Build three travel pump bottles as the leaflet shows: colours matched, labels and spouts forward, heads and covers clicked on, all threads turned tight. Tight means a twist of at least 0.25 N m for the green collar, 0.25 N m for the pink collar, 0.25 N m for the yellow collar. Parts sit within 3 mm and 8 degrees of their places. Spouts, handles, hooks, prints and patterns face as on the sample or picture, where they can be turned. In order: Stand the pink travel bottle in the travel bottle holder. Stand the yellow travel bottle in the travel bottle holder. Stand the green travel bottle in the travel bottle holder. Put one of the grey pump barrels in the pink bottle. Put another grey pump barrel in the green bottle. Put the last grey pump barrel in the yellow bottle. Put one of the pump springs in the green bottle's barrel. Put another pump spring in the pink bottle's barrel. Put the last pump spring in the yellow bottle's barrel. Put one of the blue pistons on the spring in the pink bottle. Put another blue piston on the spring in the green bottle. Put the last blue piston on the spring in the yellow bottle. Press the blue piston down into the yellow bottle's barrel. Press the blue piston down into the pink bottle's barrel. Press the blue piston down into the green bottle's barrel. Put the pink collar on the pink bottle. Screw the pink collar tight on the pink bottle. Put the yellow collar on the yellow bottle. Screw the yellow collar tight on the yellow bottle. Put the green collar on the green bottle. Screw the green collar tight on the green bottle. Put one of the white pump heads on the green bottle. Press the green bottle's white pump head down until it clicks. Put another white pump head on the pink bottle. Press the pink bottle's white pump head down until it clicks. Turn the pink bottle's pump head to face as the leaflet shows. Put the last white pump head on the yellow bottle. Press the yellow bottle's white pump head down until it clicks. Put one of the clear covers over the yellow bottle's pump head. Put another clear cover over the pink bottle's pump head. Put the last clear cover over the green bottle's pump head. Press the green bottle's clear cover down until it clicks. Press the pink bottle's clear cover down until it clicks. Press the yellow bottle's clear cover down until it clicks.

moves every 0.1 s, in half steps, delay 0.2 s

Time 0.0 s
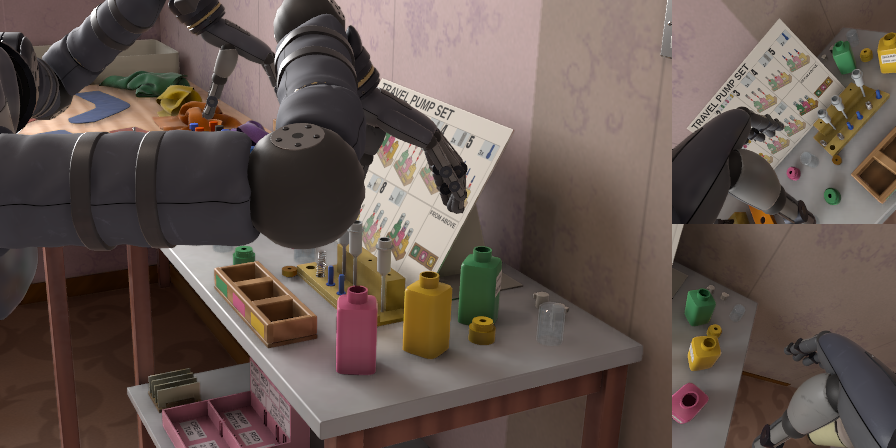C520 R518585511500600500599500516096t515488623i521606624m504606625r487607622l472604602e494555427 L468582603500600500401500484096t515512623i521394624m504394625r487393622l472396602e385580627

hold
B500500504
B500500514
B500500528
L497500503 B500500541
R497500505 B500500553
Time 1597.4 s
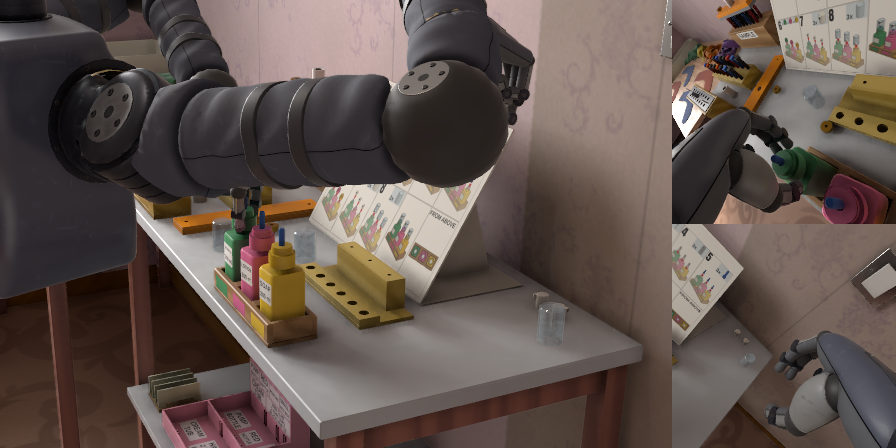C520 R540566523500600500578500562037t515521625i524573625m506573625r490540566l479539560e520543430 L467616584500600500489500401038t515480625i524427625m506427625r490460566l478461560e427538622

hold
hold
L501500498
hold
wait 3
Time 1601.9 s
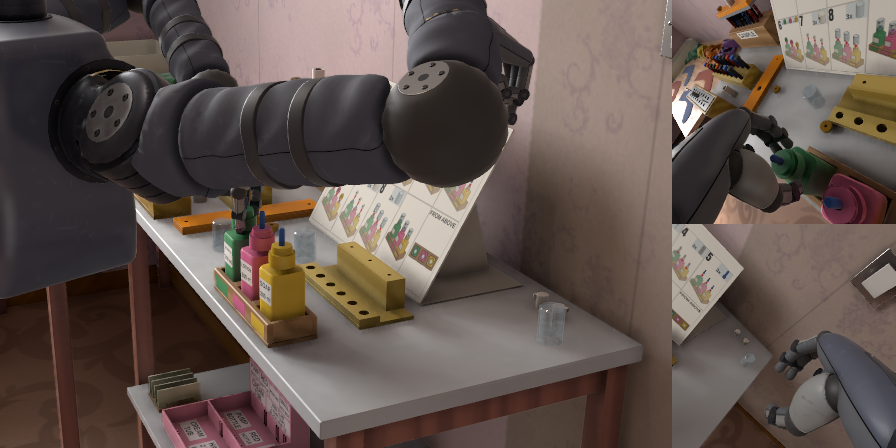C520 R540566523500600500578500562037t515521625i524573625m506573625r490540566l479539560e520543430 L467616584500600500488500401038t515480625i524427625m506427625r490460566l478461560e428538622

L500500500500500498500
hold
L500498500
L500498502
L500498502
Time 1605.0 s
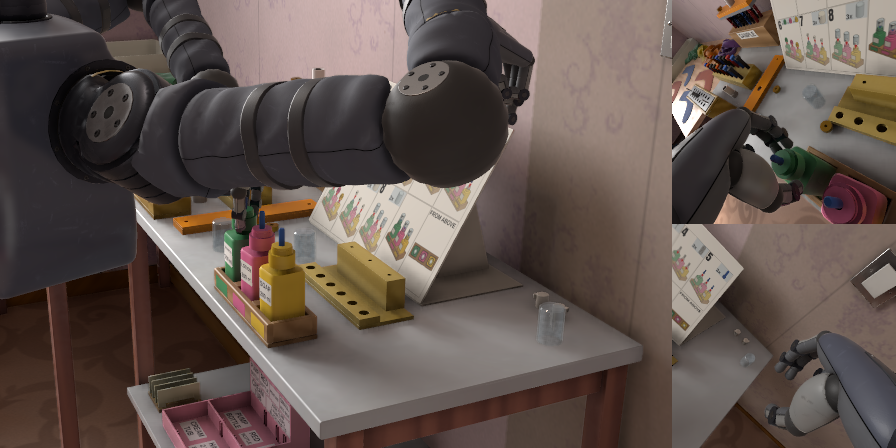C520 R540566523500600500578500562037t515521625i524573625m506573625r490540566l479539560e521543430 L467616584500600500489500401038t515480625i524427625m506427625r490460566l478461560e428537622

hold
hold
hold
hold
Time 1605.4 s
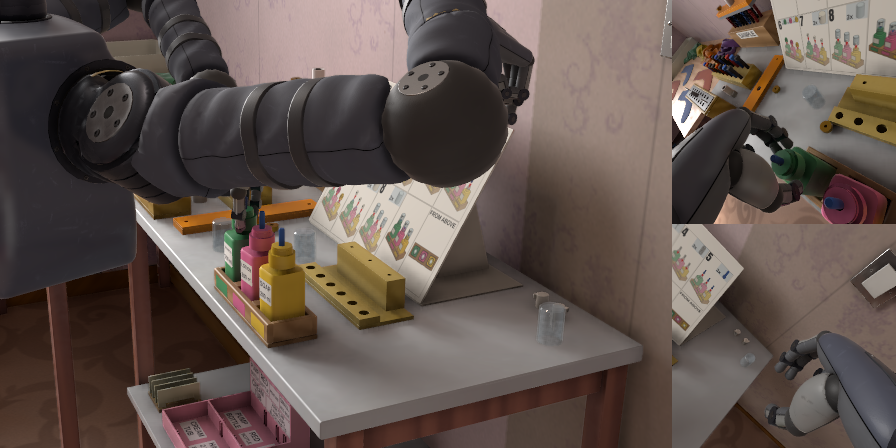C520 R540566523500600500578500562037t515521625i524573625m506573625r490540566l479539560e521543430 L467616584501600500489500401038t515480625i524427625m506427625r490460566l478461560e427537622

hold
L500498500500500502500
hold
hold
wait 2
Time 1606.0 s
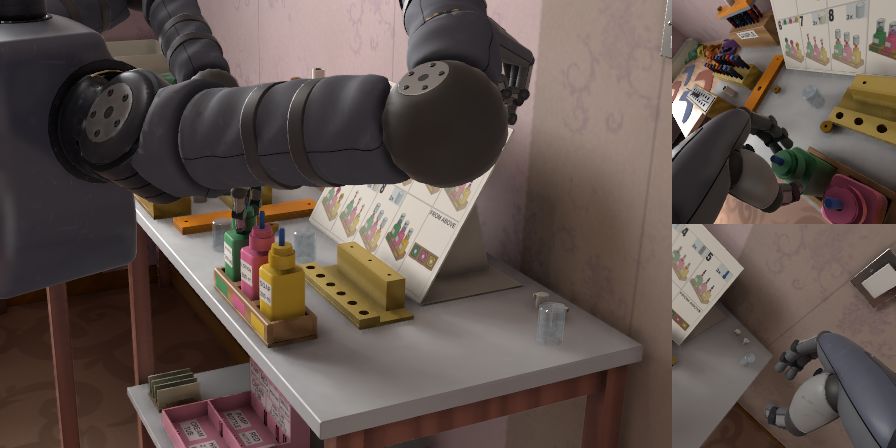C520 R540566523500600500578500562037t515521625i524573625m506573625r490540566l479539560e521543430 L467616584500600500489500401038t515480625i524427625m506427625r490460566l478461560e428537622

hold
hold
L500502500
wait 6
L498498500
hold
hold
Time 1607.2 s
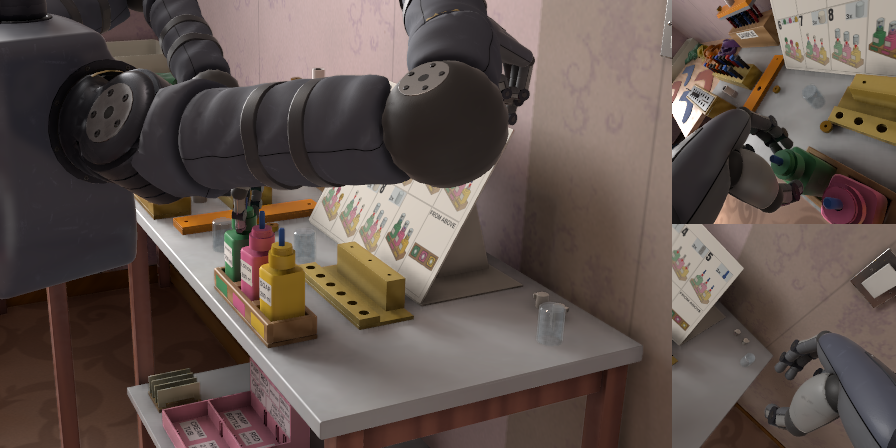C520 R540566523500600500578500562037t515521625i524573625m506573625r490540566l479539560e521543430 L467616584500600500489500401038t515480625i524427625m506427625r490460566l478461560e428538622

hold
hold
hold
L500500500500500498500
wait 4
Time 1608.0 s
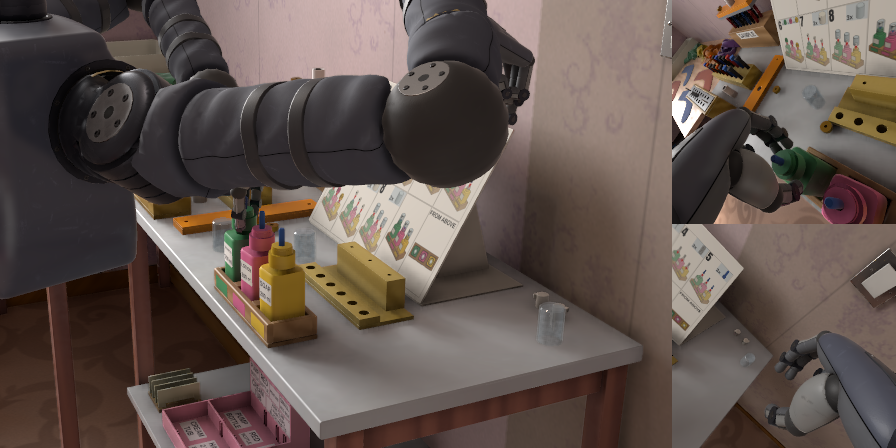C520 R540566523500600500578500562037t515521625i524573625m506573625r490540566l479539560e521543430 L467616584501600500489500401038t515480625i524427625m506427625r490460566l478461560e427537622

hold
L501500498
hold
L500500500
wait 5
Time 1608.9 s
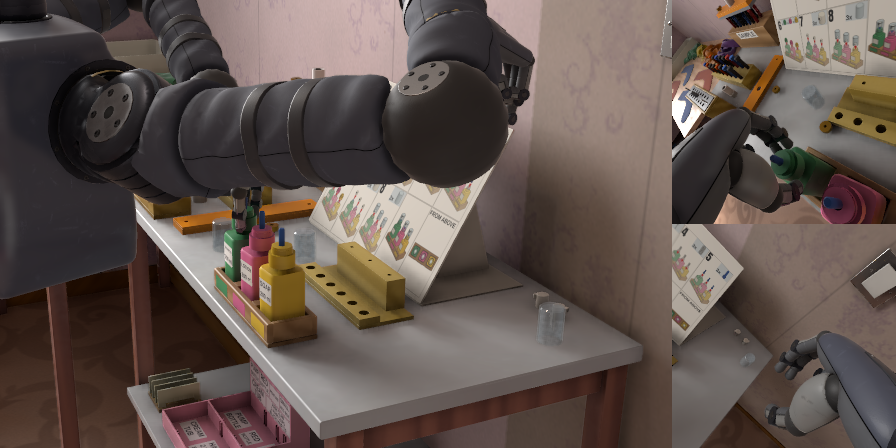C520 R540566523500600500578500562037t515521625i524573625m506573625r490540566l479539560e521543430 L467616584501600500489500401038t515480625i524427625m506427625r490460566l478461560e428538622

L498500500500498502500
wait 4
L500500500500502500500
hold
hold
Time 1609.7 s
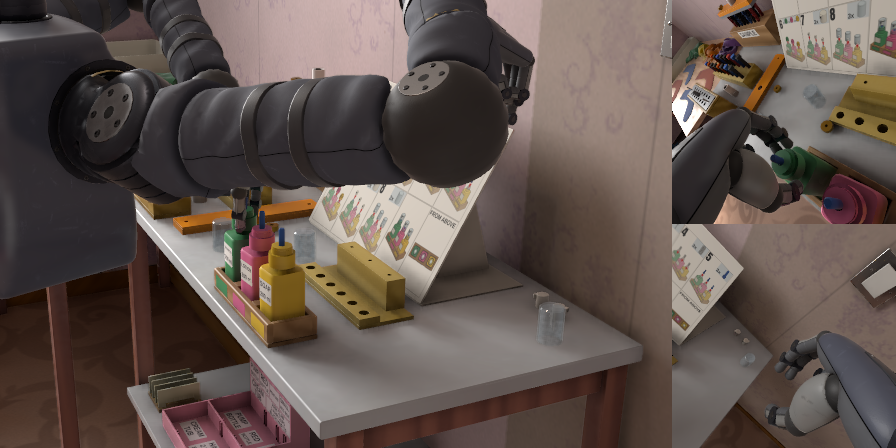C520 R540566523500600500578500562037t515521625i524573625m506573625r490540566l479539560e521543430 L467616584500600500489500401038t515480625i524427625m506427625r490460566l478461560e428538622

hold
hold
L500500502500502498500
hold
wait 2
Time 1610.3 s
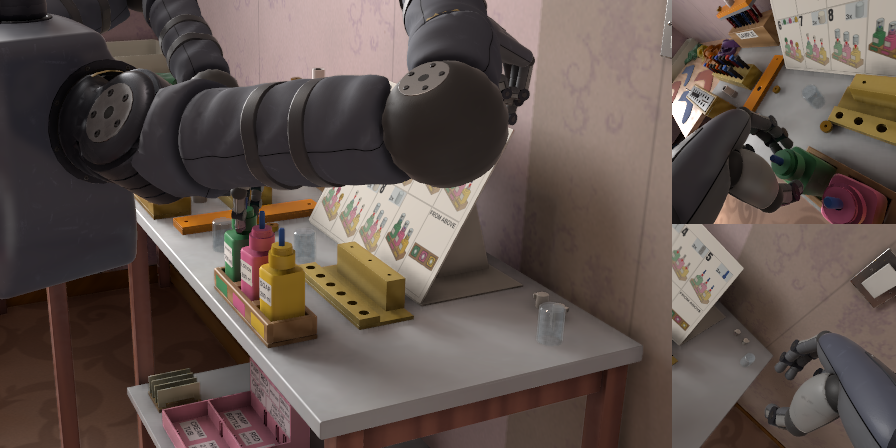C520 R540566523500600500578500562037t515521625i524573625m506573625r490540566l479539560e521543430 L467616584500600500488500401038t515480625i524427625m506427625r490460566l478461560e427538622

hold
hold
L498500499500498500500
L498500499500498502500
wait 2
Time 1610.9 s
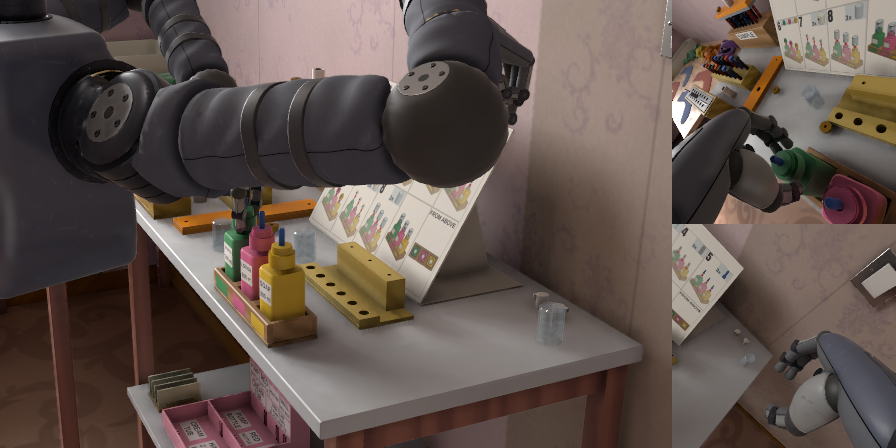C520 R540566523500600500578500562037t515521625i524573625m506573625r490540566l479539560e520543430 L467616584500600500488500401038t515480625i524427625m506427625r490460566l478461560e427538622

hold
hold
L500498500
L502498500
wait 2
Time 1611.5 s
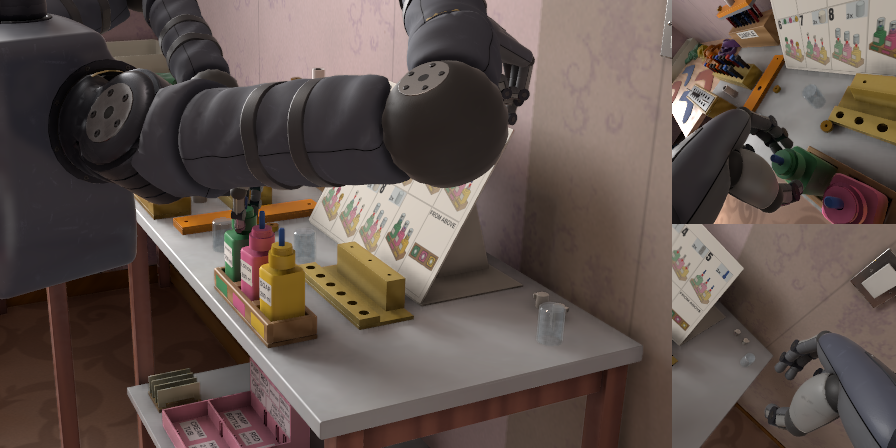C520 R540566523500600500578500562037t515521625i524573625m506573625r490540566l479539560e521543430 L467616584500600500489500401038t515480625i524427625m506427625r490460566l478461560e428538622

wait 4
L498502500
hold
hold
hold
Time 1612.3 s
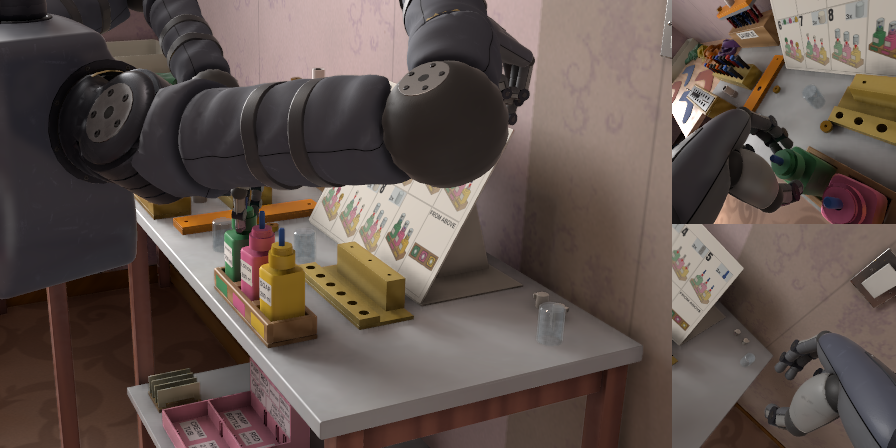C520 R540566523500600500578500562037t515521625i524573625m506573625r490540566l479539560e521543430 L467616584500600500489500401038t515480625i524427625m506427625r490460566l478461560e428538622

hold
hold
L500498500500500498500
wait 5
L500500502
hold
hold
hold
hold
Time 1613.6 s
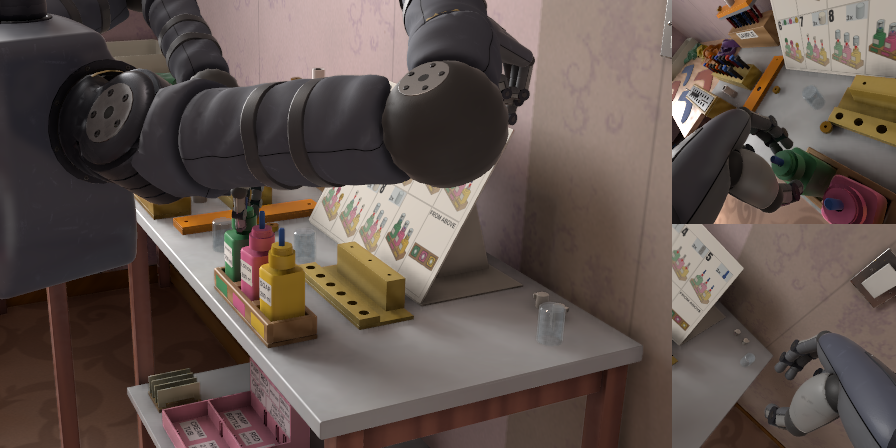C520 R540566523500600500578500562037t515521625i524573625m506573625r490540566l479539560e520543430 L467616584500600500489500401038t515480625i524427625m506427625r490460566l478461560e427538622

hold
L500500498502500501500
hold
hold
L498500500
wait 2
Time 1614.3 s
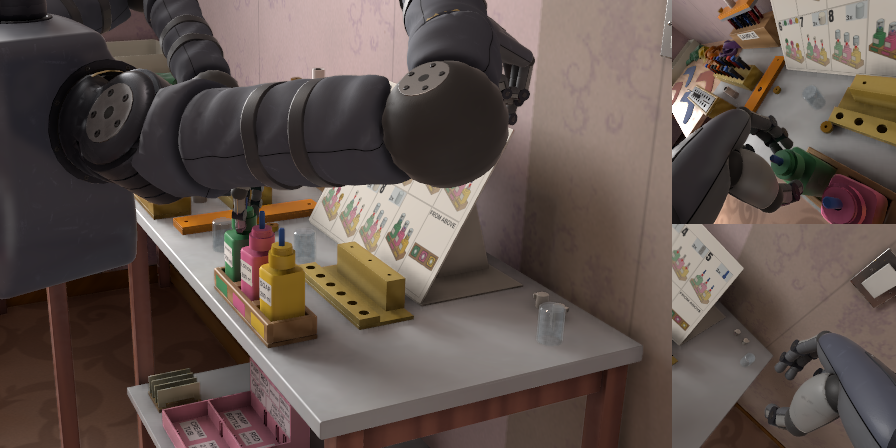C520 R541566522500600500578500562037t515521625i524573625m506573625r490540566l479539560e521543430 L467616584500600501489501401038t515480625i524427625m506427625r490460566l478461560e428538622

hold
hold
L500500500498500500500
hold
hold
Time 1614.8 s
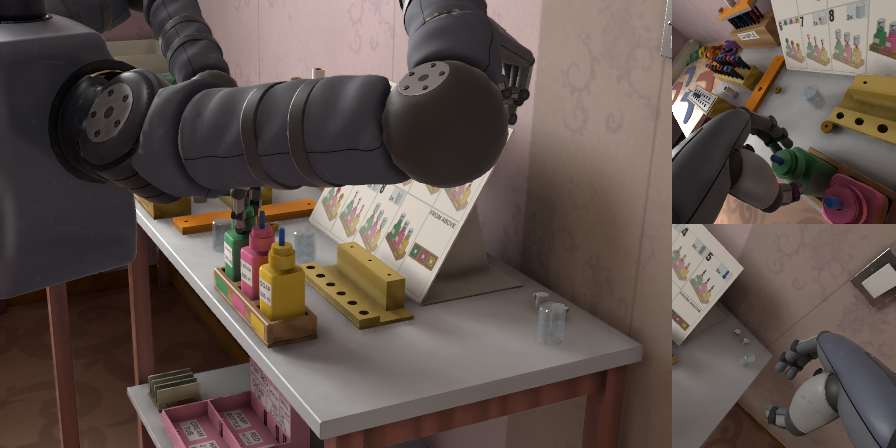C520 R540566523500600500578500562037t515521625i524573625m506573625r490540566l479539560e521543430 L467616584500600501488501401038t515480625i524427625m506427625r490460566l478461560e428538622

hold
hold
L500500500500500498500
hold
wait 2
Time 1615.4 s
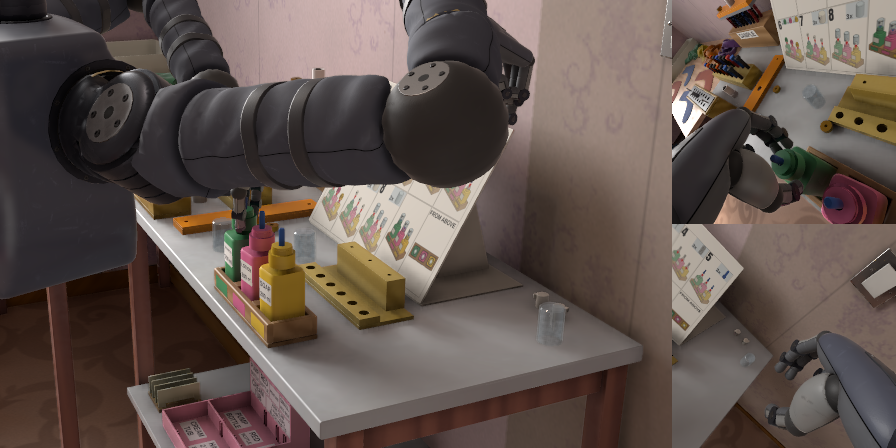C520 R541566523500600500578500562037t515521625i524573625m506573625r490540566l479539560e521543430 L467616584500600500489500401038t515480625i524427625m506427625r490460566l478461560e428538622

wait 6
L500498500
hold
hold
hold
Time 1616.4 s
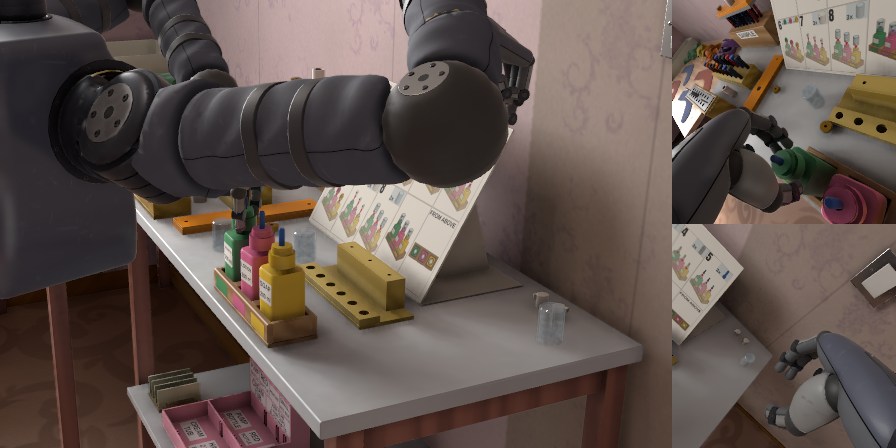C520 R540566523500600500578500562037t515521625i524573625m506573625r490540566l479539560e521543430 L467616584500600500489500401038t515480625i524427625m506427625r490460566l478461560e427538622

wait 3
L500502500500500502500
hold
L500500500
hold
hold
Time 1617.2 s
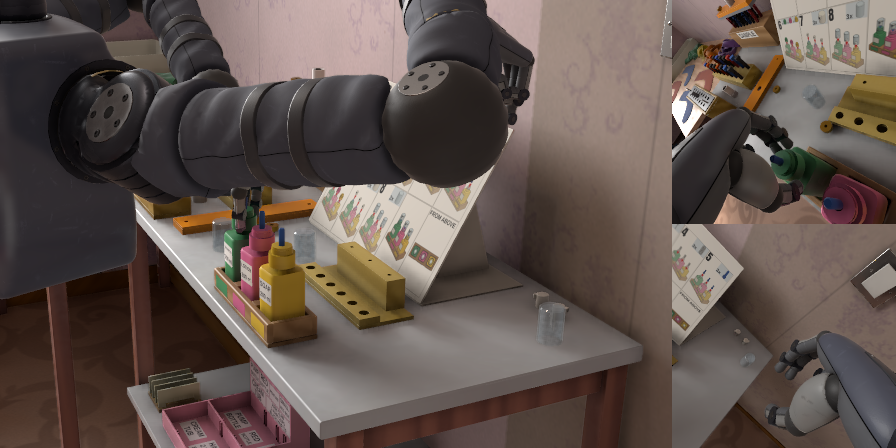C520 R540566523500600500578500562037t515521625i524573625m506573625r490540566l479539560e521543430 L467616584500600500489500401038t515480625i524427625m506427625r490460566l478461560e428538622

hold
hold
hold
hold
L500500500500500498500
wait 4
L498500500
L498500499500500502500
hold
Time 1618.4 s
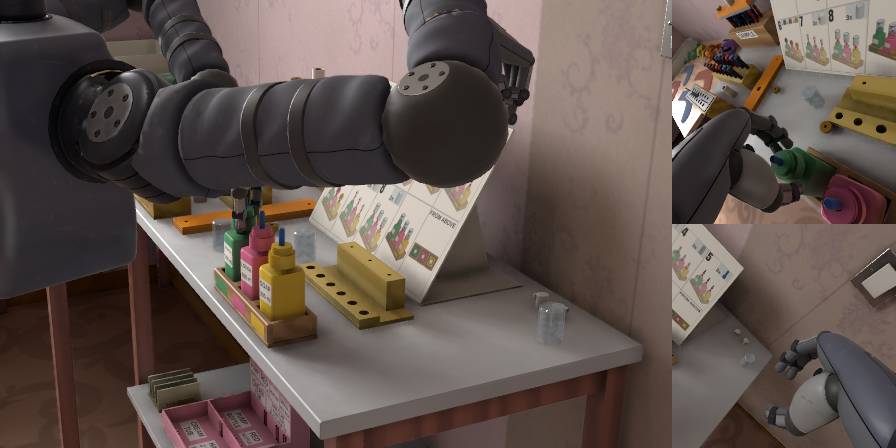C520 R540566523500600500578500562037t515521625i524573625m506573625r490540566l479539560e521543430 L467616584500600500489500401038t515480625i524427625m506427625r490460566l478461560e427538622

hold
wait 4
L500498502
hold
hold
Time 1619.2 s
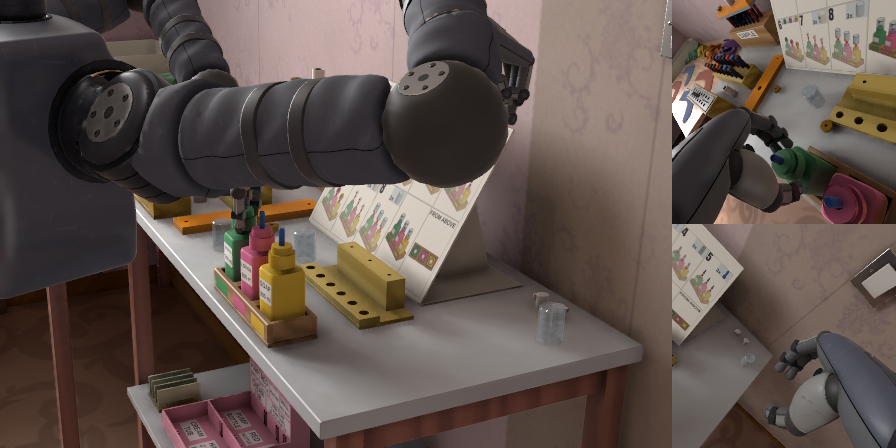C520 R540566523500600500578500562037t515521625i524573625m506573625r490540566l479539560e521543430 L467616584500600500489500401038t515480625i524427625m506427625r490460566l478461560e428538622

hold
hold
L500500500500500498500
L500502500
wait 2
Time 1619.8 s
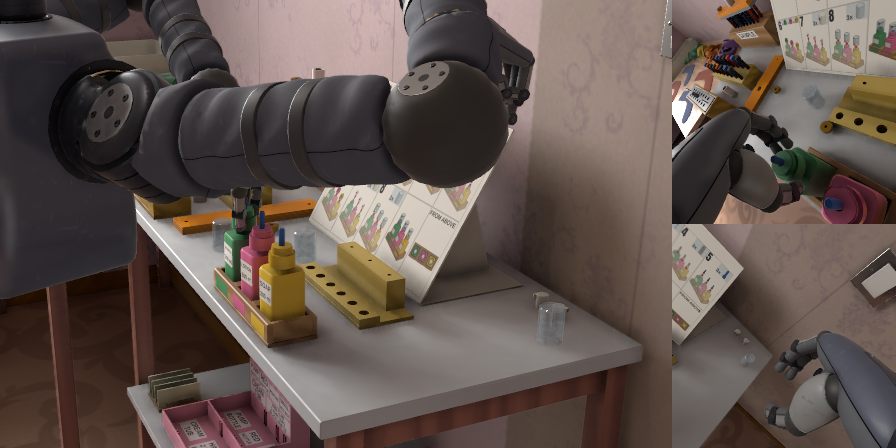C520 R540566523500600500578500562037t515521625i524573625m506573625r490540566l479539560e521543430 L467616584500600500489500401038t515480625i524427625m506427625r490460566l478461560e427538622

hold
hold
hold
L500500498
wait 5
L498498500
L498498500500500502500
hold
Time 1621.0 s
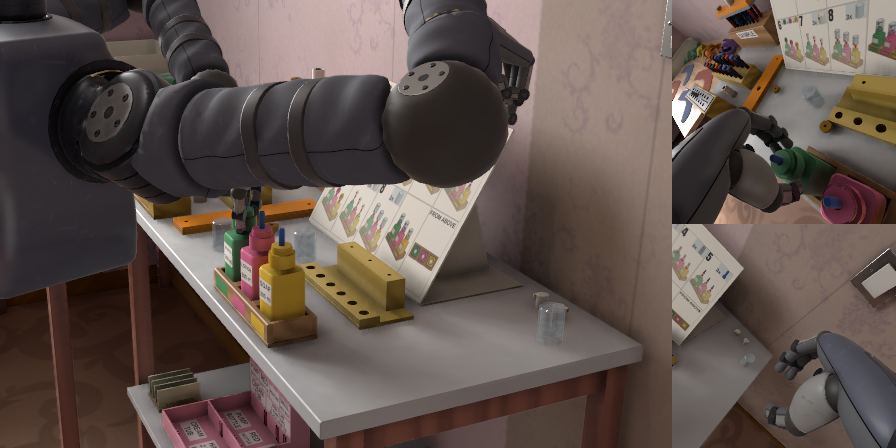C520 R540566523500600500578500562037t515521625i524573625m506573625r490540566l479539560e521543430 L467616584500600500489500401038t515480625i524427625m506427625r490460566l478461560e428538622

hold
hold
hold
L500500502
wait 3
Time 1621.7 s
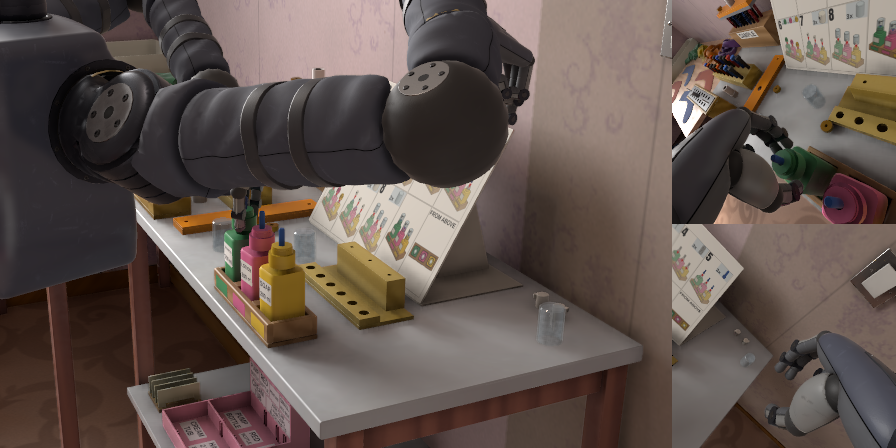C520 R540566523500600500578500562037t515521625i524573625m506573625r490540566l479539560e521543430 L467616584500600500489500401038t515480625i524427625m506427625r490460566l478461560e428538622

L500500500501500498500
hold
hold
hold
hold
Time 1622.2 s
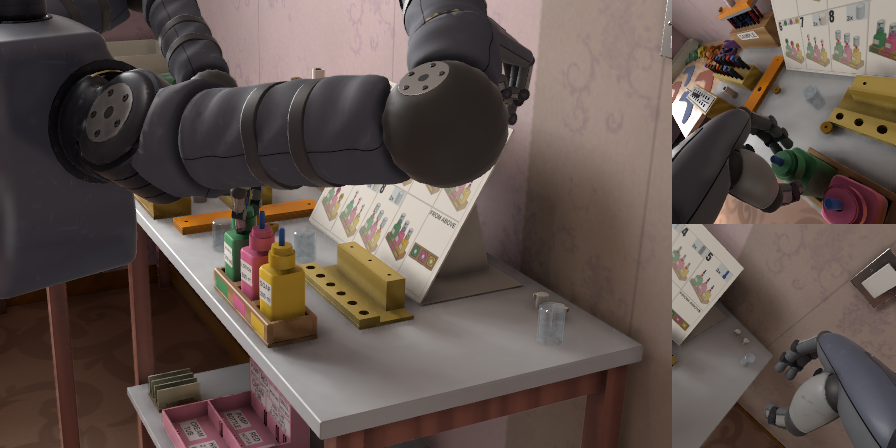C520 R540566523500600500578500562037t515521625i524573625m506573625r490540566l479539560e521543430 L467616584501600501489501401038t515480625i524427625m506427625r490460566l478461560e428538622

hold
L500502498
L500502498498500500500
hold
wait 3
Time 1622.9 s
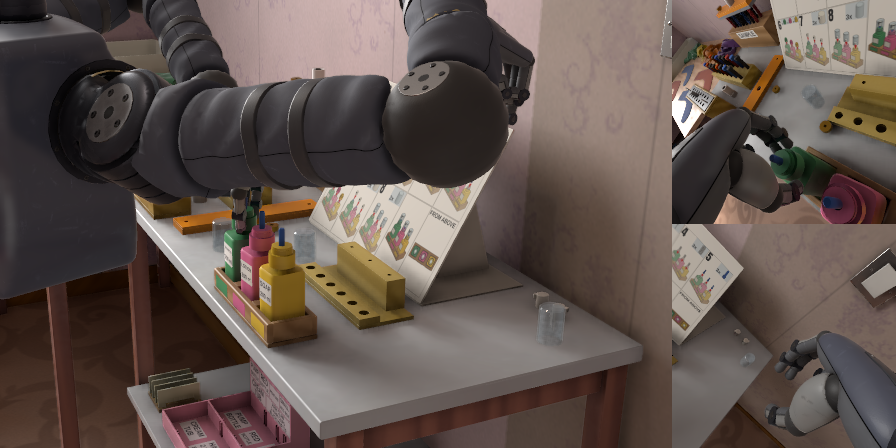C520 R540566523500600500578500562037t515521625i524573625m506573625r490540566l479539560e521543430 L467616584500600500489500401038t515480625i524427625m506427625r490460566l478461560e428538622

L500498500
hold
L498498500
hold
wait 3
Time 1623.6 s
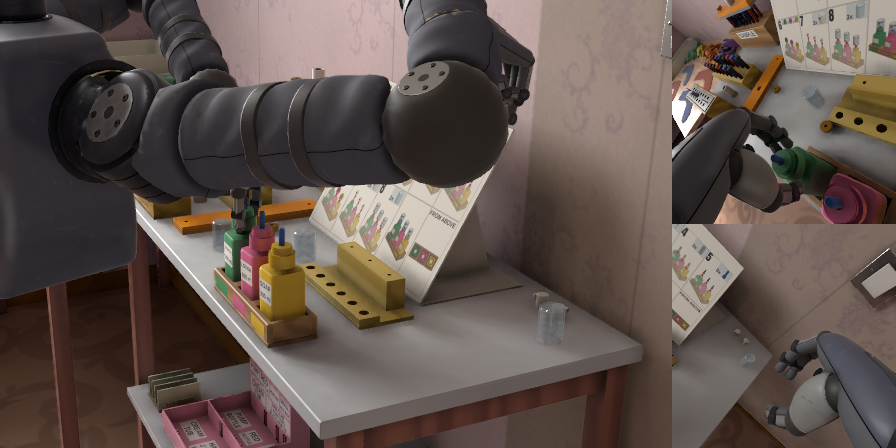C520 R540566523500600500578500562037t515521625i524573625m506573625r490540566l479539560e521543430 L467616584500600500489500401038t515480625i524427625m506427625r490460566l478461560e427538622

hold
hold
L500500502500500502500
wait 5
L500502498
L500502498500500498500
hold
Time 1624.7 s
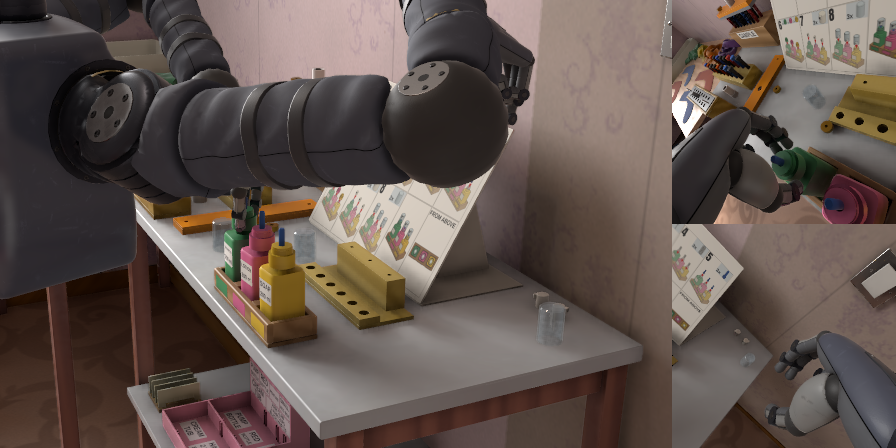C520 R540566523500600500578500562037t515521625i524573625m506573625r490540566l479539560e521543430 L467616584499600500489500401038t515480625i524427625m506427625r490460566l478461560e427538622

hold
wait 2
L500498500
hold
hold
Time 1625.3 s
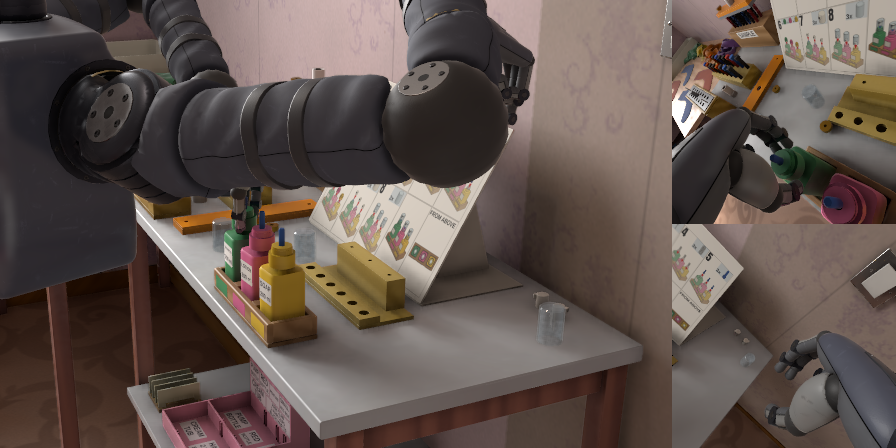C520 R540566523500600500578500562037t515521625i524573625m506573625r490540566l479539560e521543430 L467616584500600500489500401038t515480625i524427625m506427625r490460566l478461560e428538622

hold
hold
hold
L500500502500500502500
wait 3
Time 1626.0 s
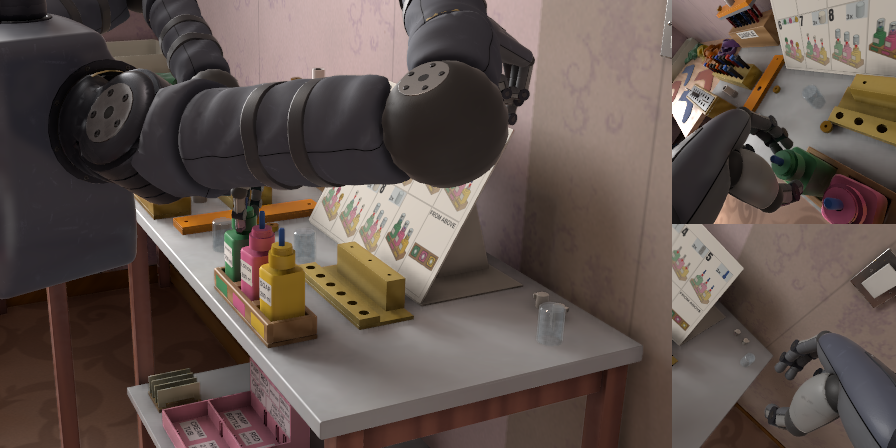C520 R540566523500600500578500562037t515521625i524573625m506573625r490540566l479539560e521543430 L467616584499600500489500401038t515480625i524427625m506427625r490460566l478461560e428538622

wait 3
L498500499501500498500
hold
L500500500500500500500
hold
hold
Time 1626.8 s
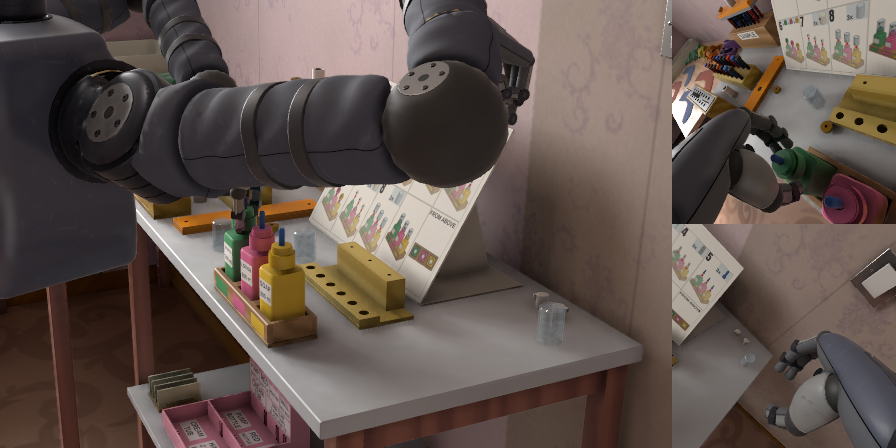C520 R540566523500600500578500562037t515521625i524573625m506573625r490540566l479539560e521543430 L467616584500600501489501401038t515480625i524427625m506427625r490460566l478461560e428538622

hold
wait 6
L500498500498500500500
hold
L500500500
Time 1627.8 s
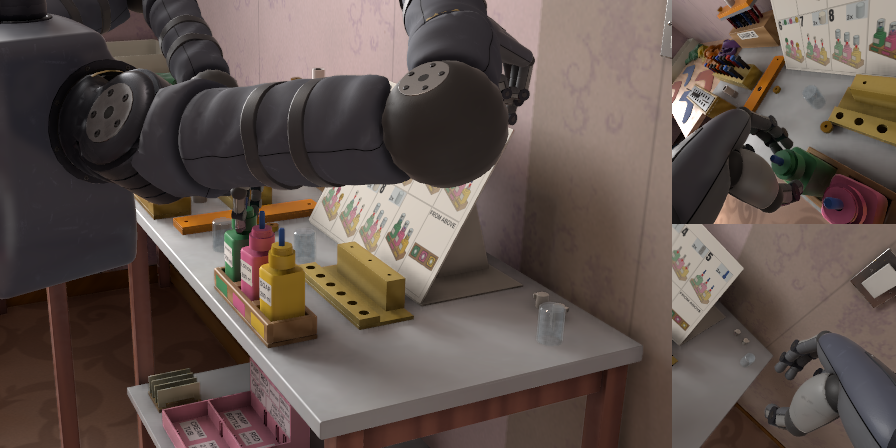C520 R540566523500600500578500562037t515521625i524573625m506573625r490540566l479539560e521543430 L467616584500600500489500401038t515480625i524427625m506427625r490460566l478461560e428538622

hold
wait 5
L500500498502500500500
hold
hold
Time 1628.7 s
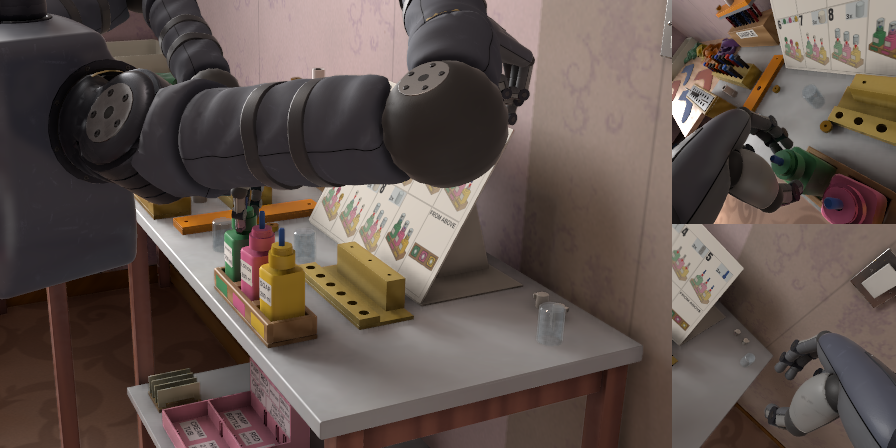C520 R540566523500600500578500562037t515521625i524573625m506573625r490540566l479539560e521543430 L467616584500600499489499401038t515480625i524427625m506427625r490460566l478461560e427538622

hold
hold
L499500502
hold
L499500502498500499500
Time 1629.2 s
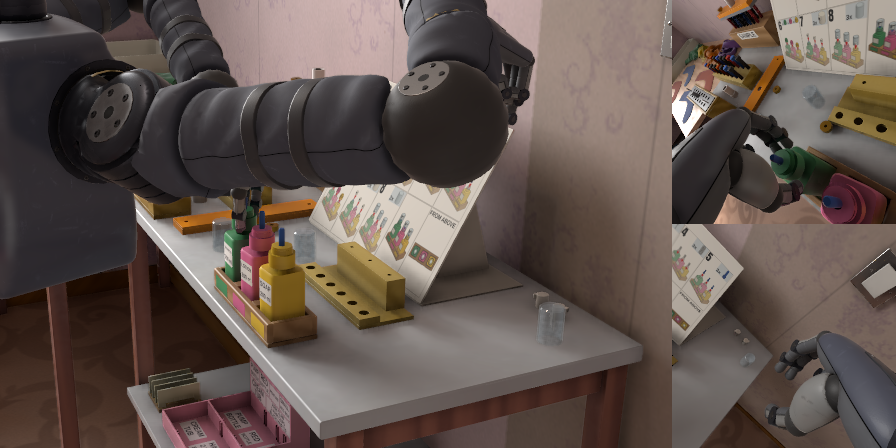C520 R540566523500600500578500562037t515521625i524573625m506573625r490540566l479539560e521543430 L467616584500600500489500401038t515480625i524427625m506427625r490460566l478461560e428538622

hold
L500500500500500500500
hold
hold
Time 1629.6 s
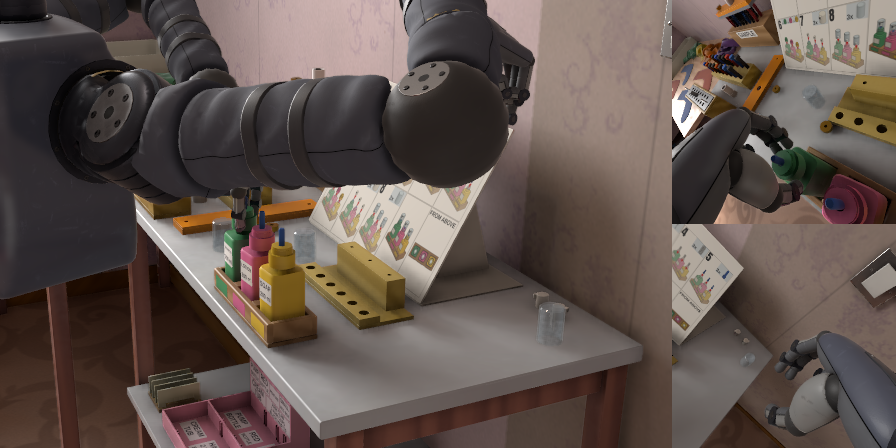C520 R540566523500600500578500562037t515521625i524573625m506573625r490540566l479539560e521543430 L467616584501600499489499401038t515480625i524427625m506427625r490460566l478461560e427538623

hold
hold
hold
hold
hold
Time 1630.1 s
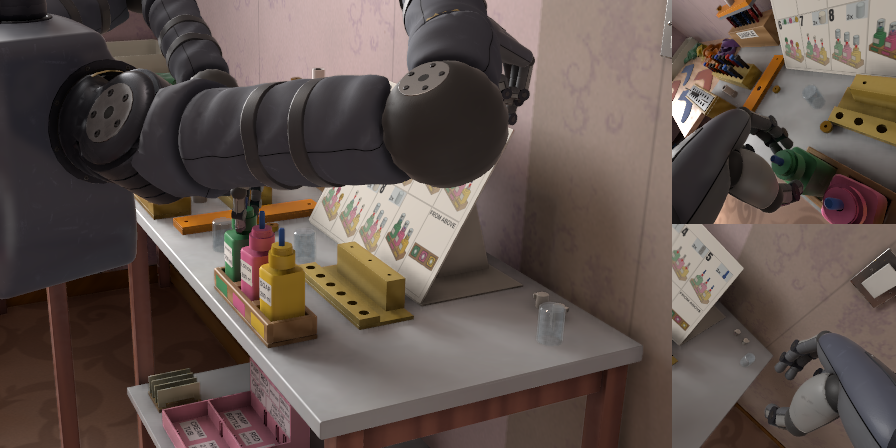C520 R540566523500600500578500562037t515521625i524573625m506573625r490540566l479539560e520543430 L467616584500600500489500401038t515480625i524427625m506427625r490460566l478461560e427538623

hold
hold
L500500498
L500498498502500501500
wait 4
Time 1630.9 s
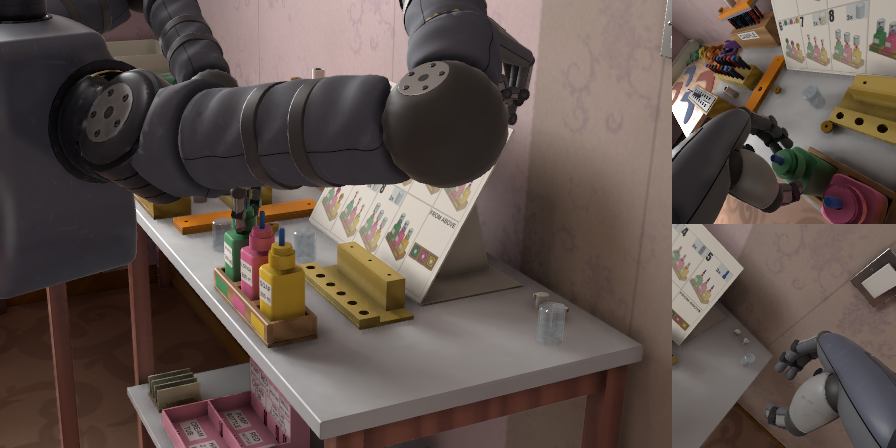C520 R540566523500600500578500562037t515521625i524573625m506573625r490540566l479539560e521543430 L467616584500600501489501401038t515480625i524427625m506427625r490460566l478461560e428538622

hold
hold
L500502500498500500500
L500502502498502499500
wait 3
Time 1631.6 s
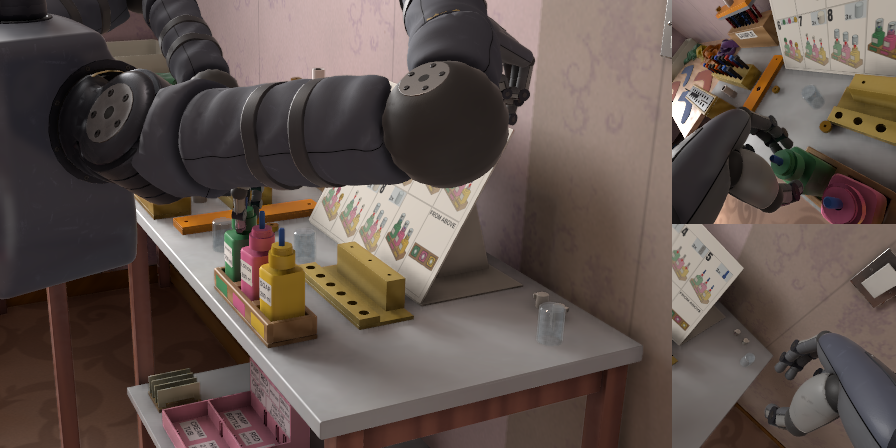C520 R541566523500600500578500562037t515521625i524573625m506573625r490540566l479539560e520543430 L467616584500600500488500401038t515480625i524427625m506427625r490460566l478461560e427538622

hold
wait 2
L500500500500498500500
L500500498
L500500498500498502500
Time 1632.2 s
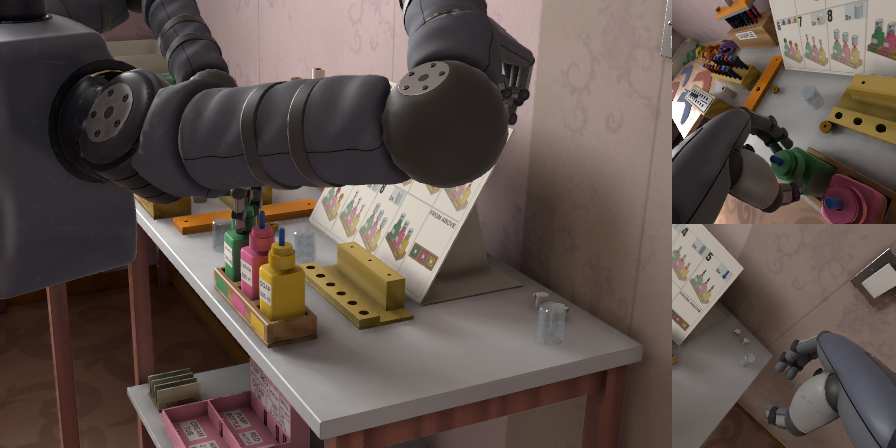C520 R540566523500600500578500562037t515521625i524573625m506573625r490540566l479539560e520543430 L467616584500600500488500401038t515480625i524427625m506427625r490460566l478461560e427538623

hold
hold
hold
hold
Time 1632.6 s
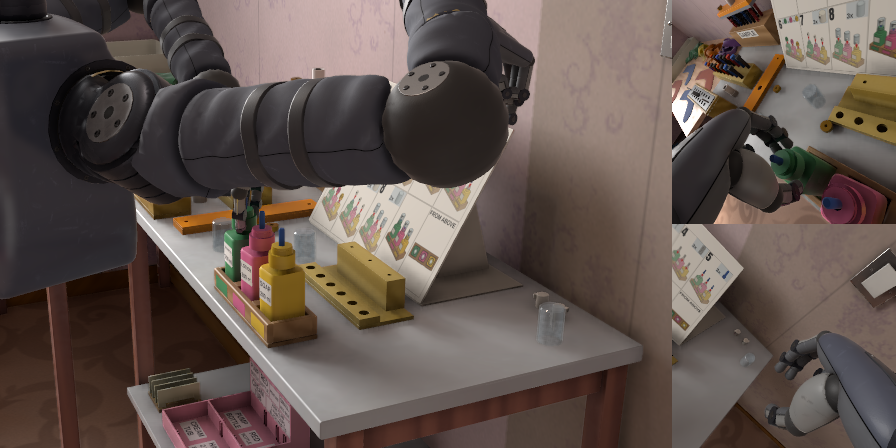C520 R540566523500600500578500562037t515521625i524573625m506573625r490540566l479539560e520543430 L467616584499600500489500401038t515480625i524427625m506427625r490460566l478461560e428538622

hold
L500498500500502498500
hold
hold
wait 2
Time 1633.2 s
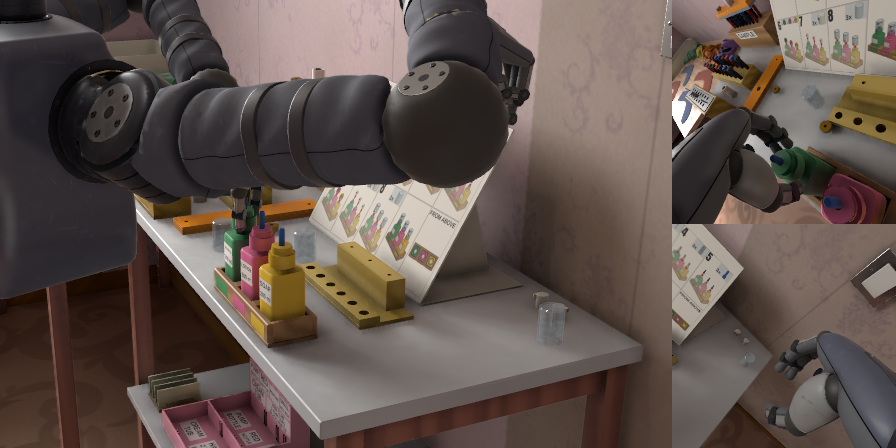C520 R540566523500600500578500562037t515521625i524573625m506573625r490540566l479539560e521543430 L467616584500600500488500401038t515480625i524427625m506427625r490460566l478461560e427538622

hold
L499500502
L499500502502500500500
Le503492495
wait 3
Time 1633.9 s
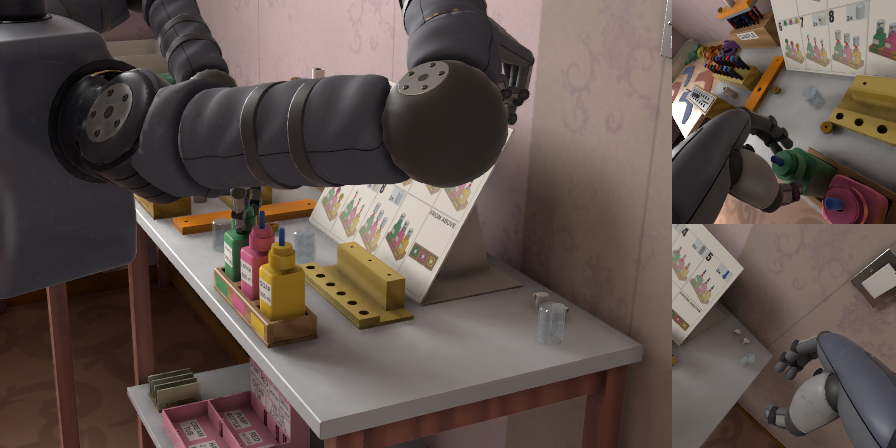C520 R540566523500600500578500562037t515521625i524573625m506573625r490540566l479539560e520543430 L467616584500600501488501401038t515480625i524427625m506427625r490460566l478461560e428537622

hold
hold
L500500498
L500502498499498502500
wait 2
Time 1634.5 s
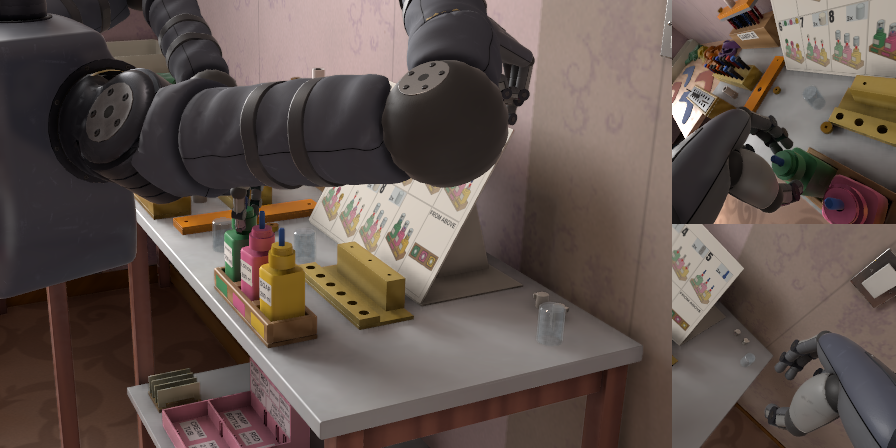C520 R540566523500600500578500562037t515521625i524573625m506573625r490540566l479539560e520543430 L467616584500600501488501401038t515480625i524427625m506427625r490460566l478461560e428537622

hold
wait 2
L500498500500502498500
hold
hold
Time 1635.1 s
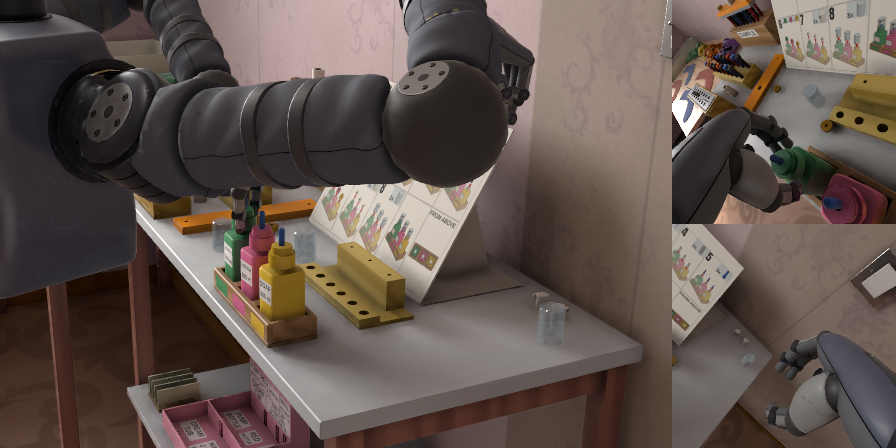C520 R540566523500600500578500562037t515521625i524573625m506573625r490540566l479539560e520543430 L467616584499600500489500401038t515480625i524427625m506427625r490460566l478461560e428537622

hold
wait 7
L498500500502500500500
hold
hold
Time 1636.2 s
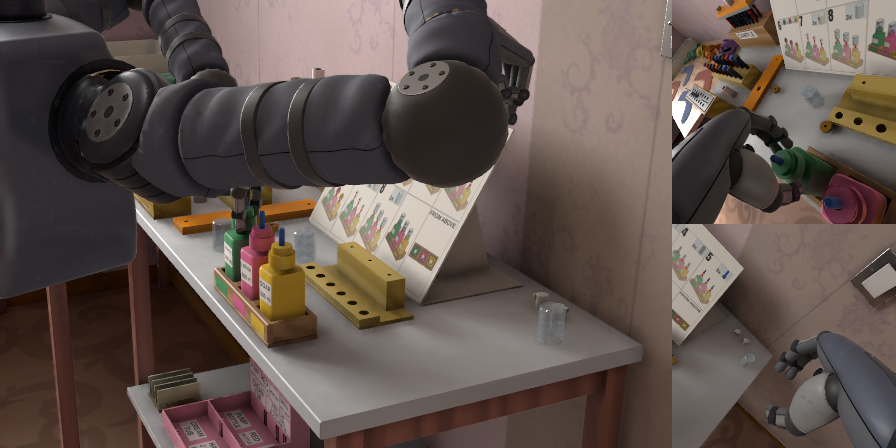C520 R540566523500600500578500562037t515521625i524573625m506573625r490540566l479539560e520543430 L467616584500600500488500401038t515480625i524427625m506427625r490460566l478461560e427537622

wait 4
L502500500499500502500
hold
hold
hold
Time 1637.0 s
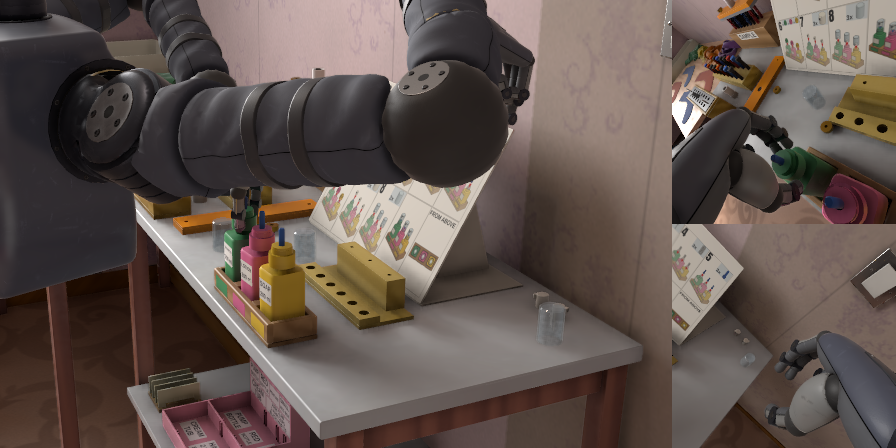C520 R540566523500600500578500562037t515521625i524573625m506573625r490540566l479539560e520543430 L467616584500600500488500401038t515480625i524427625m506427625r490460566l478461560e428537622

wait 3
L498500500501498498500
hold
L498500500500500500500
hold
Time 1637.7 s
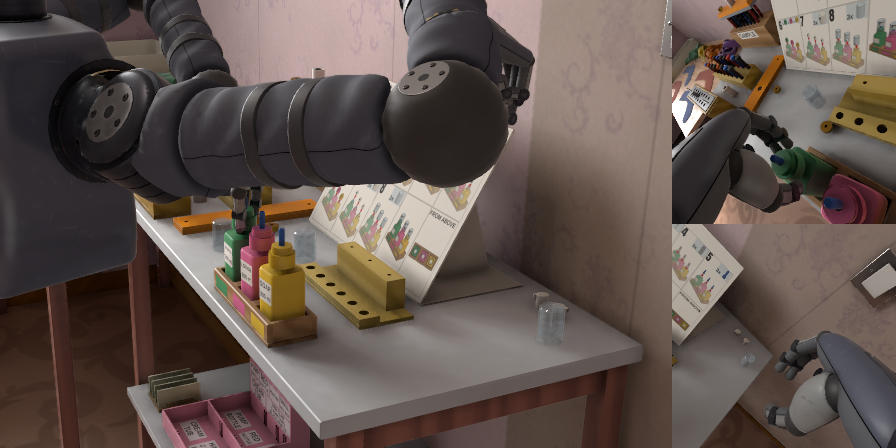C520 R540566523500600500578500562037t515521625i524573625m506573625r490540566l479539560e520543430 L467616584500600500489500401038t515480625i524427625m506427625r490460566l478461560e428537622

hold
hold
hold
L502498500
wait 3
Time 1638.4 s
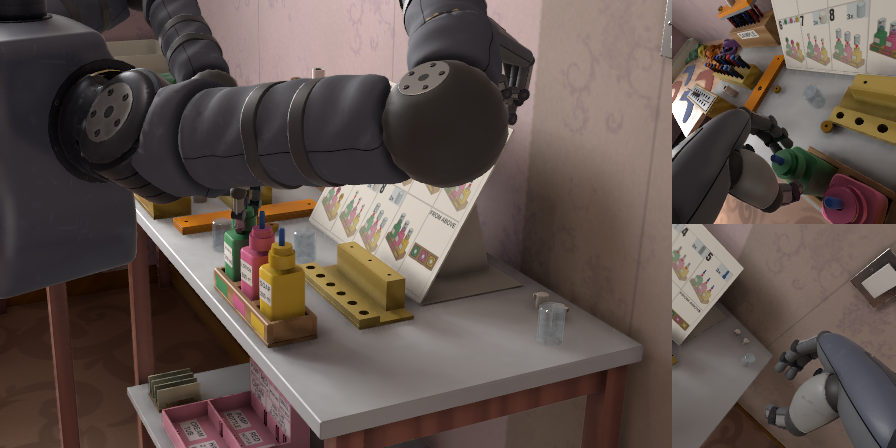C520 R540566523500600500578500562037t515521625i524573625m506573625r490540566l479539560e520543430 L467616584500600500489500401038t515480625i524427625m506427625r490460566l478461560e428537622

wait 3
L500502500498502500500
hold
hold
L498500500
hold
